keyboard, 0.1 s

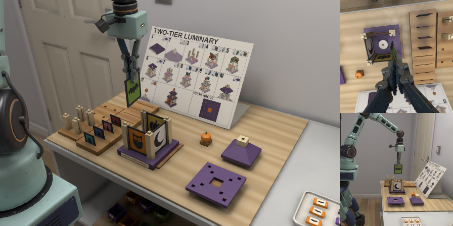R -120 392 846, 0 100 1, -90 0 43, 1. Base. Camera 1447, -1 53 85, 100 3 0

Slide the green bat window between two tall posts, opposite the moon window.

> d1 f2 s4 e2 x1
